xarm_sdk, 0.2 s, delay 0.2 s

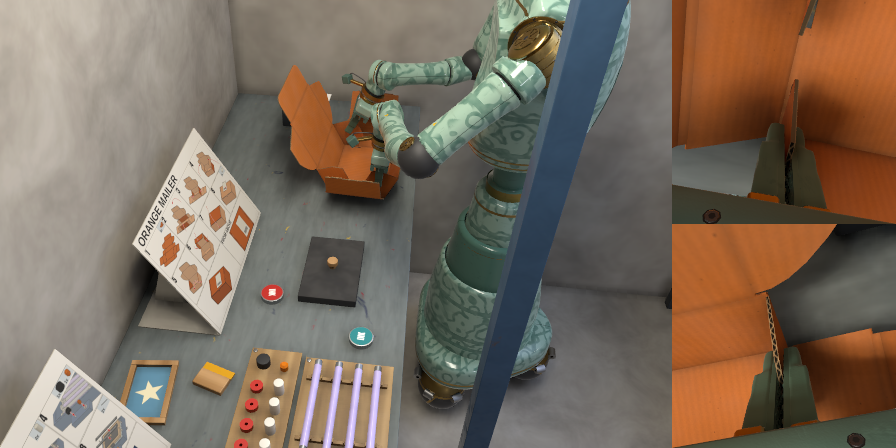R 473 -150 866, 45 1 -89, 0 -100 -1, 3. L 358 83 858, 6 0 -100, -3 -100 0, 2. Base. Camera 252 1500 1968, 12 -74 -67, -99 -16 1
right.set_servo_cartesian([472.6, -150.0, 866.4, -179.3, -26.8, -0.4])
right.set_gripper_position(19)
left.set_servo_cartesian([358.5, 83.5, 858.1, -179.8, -3.6, -1.6])
left.set_gripper_position(18)
base.move(0.0, 0.0, 0.0)

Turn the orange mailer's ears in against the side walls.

right.set_servo_cartesian([458.0, -149.7, 857.8, -179.9, -39.3, -2.1])
right.set_gripper_position(3)
left.set_servo_cartesian([375.3, 83.1, 848.5, -179.4, 13.7, -2.4])
left.set_gripper_position(0)
